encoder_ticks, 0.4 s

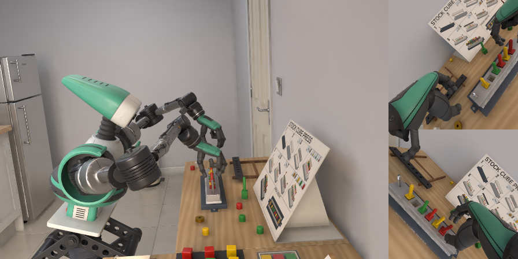R joints 128 48 -89 126 78 -78 68, 483 -59 105, 2 4 -100, 97 24 3, 33, tips 15 22 125, 24 70 126, 7 70 125, -10 42 62, -22 40 57. L joints 136 68 -93 123 91 -76 38, 495 184 138, -1 0 -100, -95 32 1, 32, tips 15 -23 124, 24 -70 125, 6 -71 126, -10 -40 66, -21 -39 60. Torso joints 130. Base. Camera 468 -1352 544, -3 98 -21, 100 1 -7
3507,2599,1037,3480,2931,1164,2819,33,15,22,125,24,70,126,7,70,125,-10,42,62,-22,40,57,3598,2823,993,3442,3083,1187,2482,32,15,-23,124,24,-70,125,6,-71,126,-10,-40,66,-21,-39,60,130,0,0,2048

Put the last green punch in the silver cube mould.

3498,2761,1097,3509,3054,1199,2562,54,15,12,125,24,81,126,7,81,125,-10,42,64,-21,40,58,3555,2617,989,3336,3039,1233,2557,32,15,-23,124,24,-70,125,6,-70,126,-10,-40,66,-21,-39,60,130,0,0,2048
